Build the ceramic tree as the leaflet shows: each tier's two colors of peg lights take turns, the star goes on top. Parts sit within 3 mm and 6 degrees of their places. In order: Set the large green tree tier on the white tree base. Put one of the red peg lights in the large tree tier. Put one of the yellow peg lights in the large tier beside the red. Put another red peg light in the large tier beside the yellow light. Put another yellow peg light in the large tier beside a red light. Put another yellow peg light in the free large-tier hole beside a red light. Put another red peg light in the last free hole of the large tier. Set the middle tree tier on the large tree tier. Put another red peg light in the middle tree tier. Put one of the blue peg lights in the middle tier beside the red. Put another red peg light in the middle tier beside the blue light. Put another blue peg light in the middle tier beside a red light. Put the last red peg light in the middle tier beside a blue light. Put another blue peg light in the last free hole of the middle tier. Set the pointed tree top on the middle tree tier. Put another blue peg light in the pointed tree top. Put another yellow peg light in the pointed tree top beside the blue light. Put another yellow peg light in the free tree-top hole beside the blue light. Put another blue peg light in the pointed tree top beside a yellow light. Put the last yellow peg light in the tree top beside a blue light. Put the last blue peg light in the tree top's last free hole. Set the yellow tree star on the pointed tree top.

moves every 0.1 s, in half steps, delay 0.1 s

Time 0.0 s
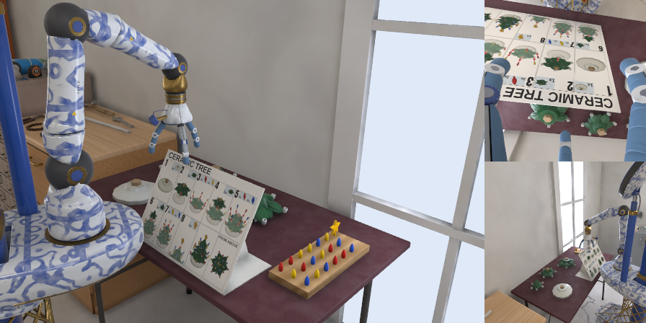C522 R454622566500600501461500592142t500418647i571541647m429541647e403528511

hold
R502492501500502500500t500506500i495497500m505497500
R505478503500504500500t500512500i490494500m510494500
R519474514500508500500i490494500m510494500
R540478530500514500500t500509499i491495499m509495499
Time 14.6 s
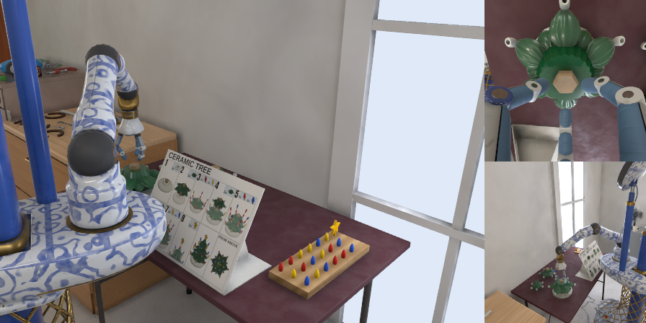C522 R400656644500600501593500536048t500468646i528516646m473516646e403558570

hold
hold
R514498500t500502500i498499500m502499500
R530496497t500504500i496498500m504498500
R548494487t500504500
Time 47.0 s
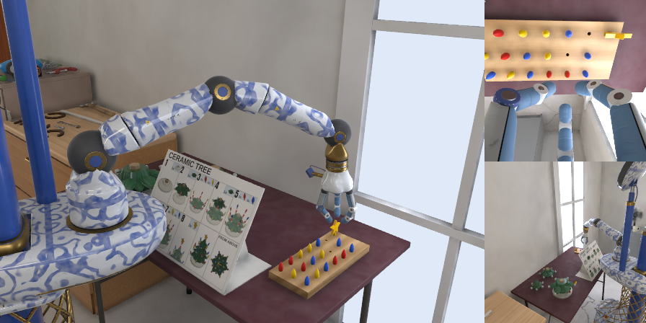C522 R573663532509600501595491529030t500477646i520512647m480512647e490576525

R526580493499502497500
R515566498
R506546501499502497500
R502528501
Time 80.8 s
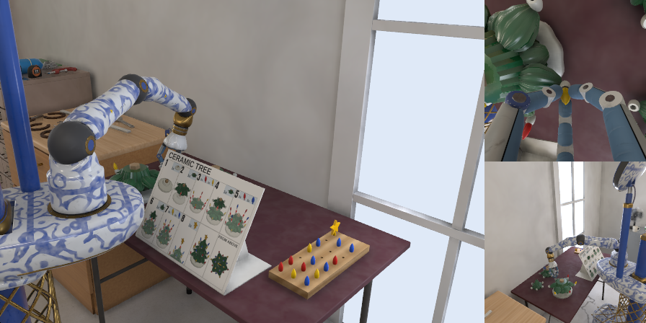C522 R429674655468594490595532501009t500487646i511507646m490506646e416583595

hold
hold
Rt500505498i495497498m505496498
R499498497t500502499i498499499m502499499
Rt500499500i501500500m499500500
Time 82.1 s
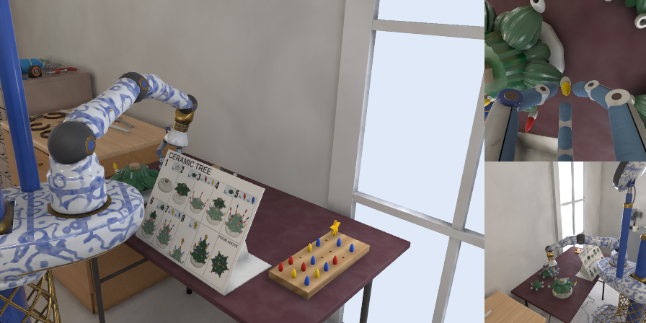C522 R431669656468594490595532501026t500479646i518510646m482510647e416581594

R540474462502498497500i501501500e500456488
R558484442502498497500
R571490429500498496500
R577494423500498493500
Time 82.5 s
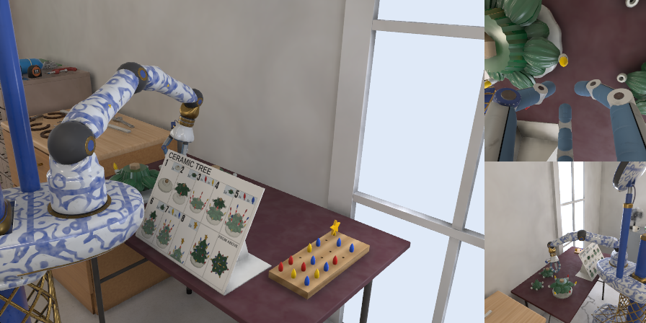C522 R439664648470595491595530503029t500477647i520511646m480511647e417572591

R575498424501498491500
R575500424503496492500
R575500424503496492500
R576500423501496491500
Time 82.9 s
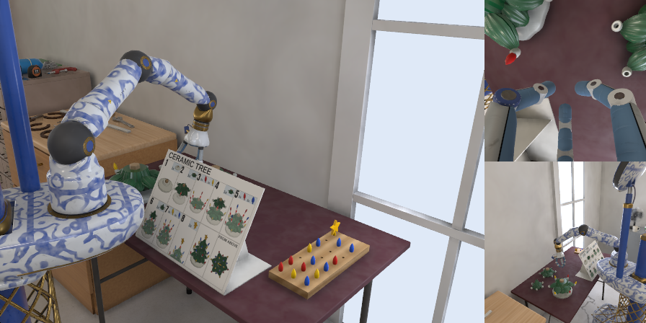C522 R456663632475597492597525505030t500477647i520512646m480511647e423563586

R575502424501496491500e522484480
R575504424502496489500
R574504423502496489500
R575502422502496489500
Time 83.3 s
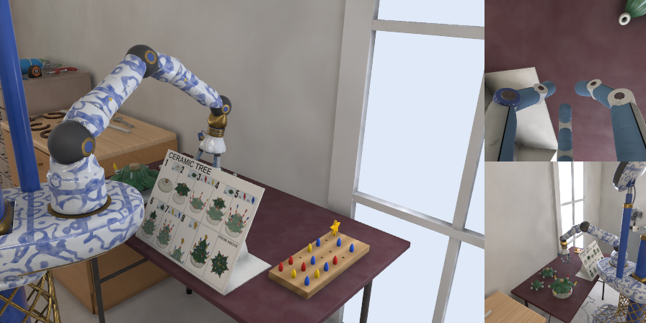C522 R473664616482598494598518508030t500477646i520512646m480511647e428559581

R574504423502496489500
R575506424502496489500
R575504424500496488500
R575506424501496487500
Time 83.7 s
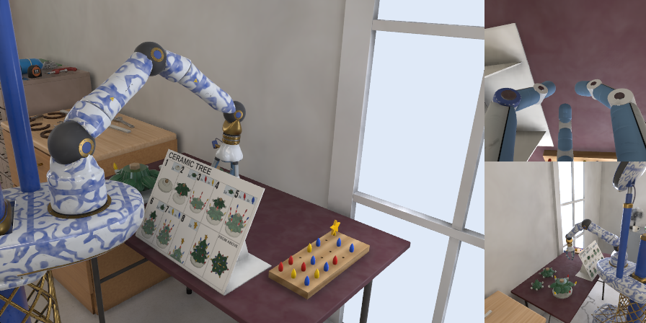C522 R490665599490599495599511511030t500477646i520512646m480511647e436556574

R573506425503496488500
R574506423502496489500e536506473
R575508424502496489500
R574508426503496488500
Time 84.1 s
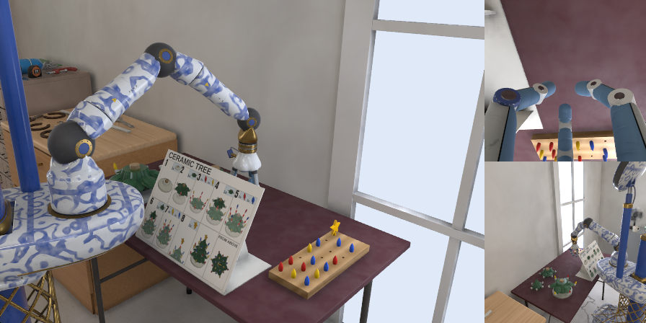C522 R507666582498600496599502514030t500477647i520512646m480511647e445557568

R575508424503496488500
R574510423500496488500
R575512424500496488500
R574510426502496489500
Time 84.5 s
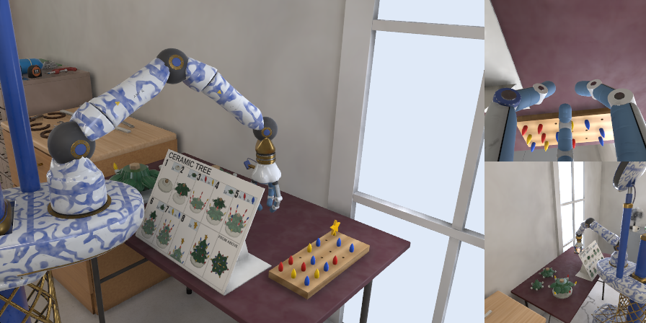C522 R524668566507600498598494517030t500477646i520512646m480511647e454559559

R574510423502496489500
R575512424502496489500
R574514426502496489500
R575514424501496491500
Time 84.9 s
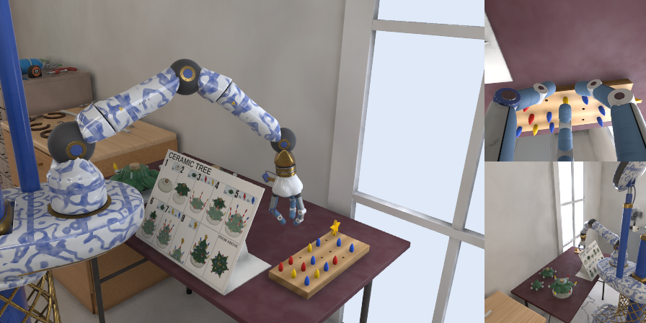C522 R541671550514599500597486520030t500477646i520512646m480511647e464565549

R574514423501498491500e540552452
R572518427501498491500
R568520432501498491500
R558520444501498494500
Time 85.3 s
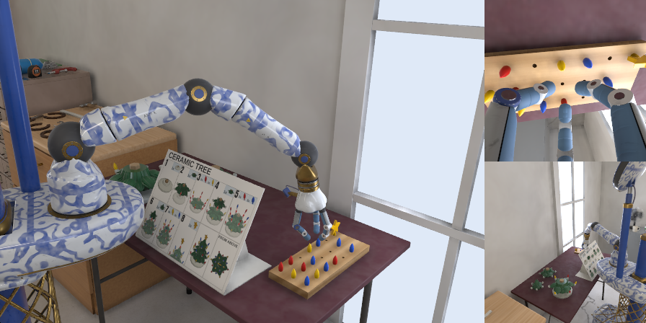C522 R558674533520598501596481522030t500477646i520512646m480511647e473577537

R545518458500498496500
R530518471500500496500
R516516482
hold
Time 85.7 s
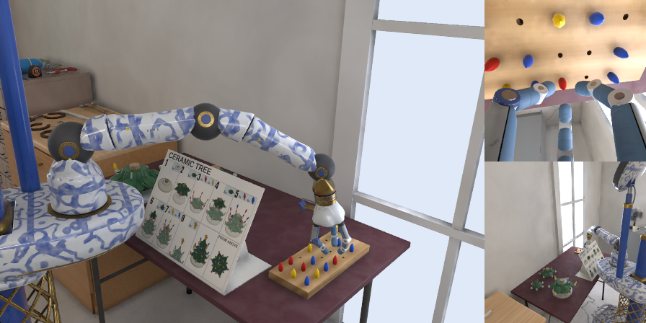C522 R568678523522597501595478523030t500477646i520512646m480511647e478589528

R503502499
hold
R500500500
R500502500t500503500i498499500m503499500
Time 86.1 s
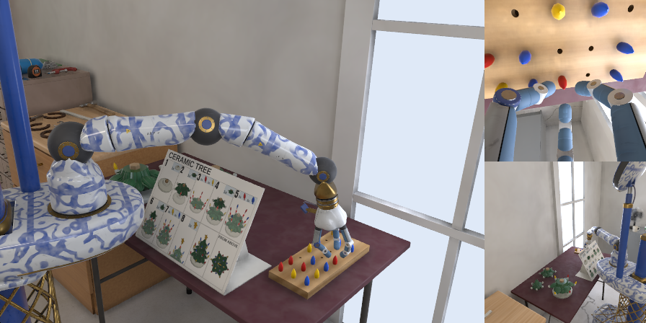C522 R569680522523597501595477523030t500477646i520512646m480511647e478591527

R499516502t500505500i497498500m505498500
R501532503500498500500i497498500
R501534503t500505500i496498500m505497500
R500528500t500505500i496498500m504497500
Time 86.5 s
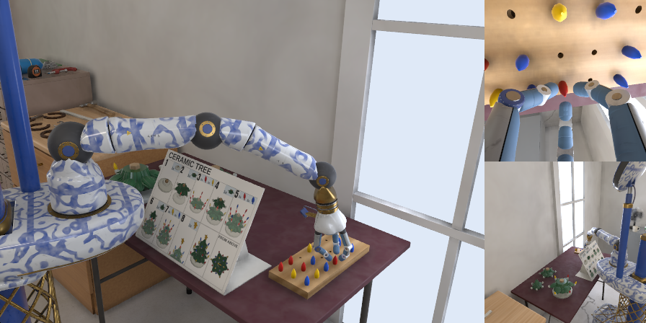C522 R569685523523597501594477524021t500482647i517510646m485509647e479596526

R500514500t500505500i496498500m504497500
Rt500505500i496498500m505497500
Rt500504500i496498500m505497499
Rt500499500i496498500m501500499
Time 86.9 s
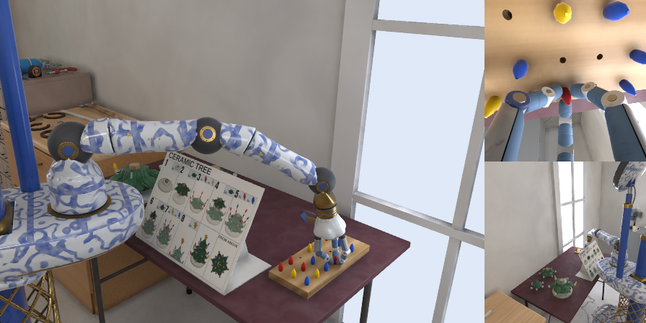C522 R569687523523597502594477524012t500487646i513508646m488507647e479597526

Rt500501500i499499500m503498499
Rt500504498i495497497m507496496
Rt500508496i492495494m511493494
R500500500t500509496i490494494m512493494
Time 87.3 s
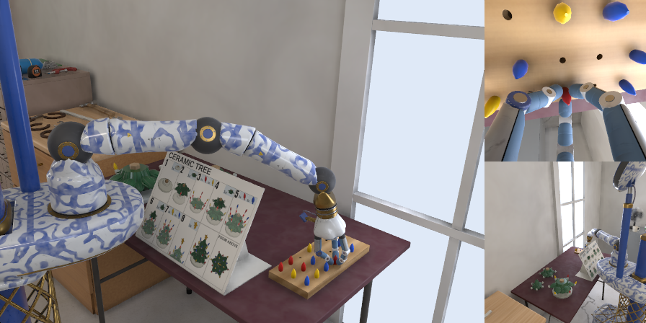C522 R569687523523597502594477524009t500488646i512507646m489506647e479597526

R500492500t500506497i493496496m508495495
R500482500m508496496
R500464500
R500450500
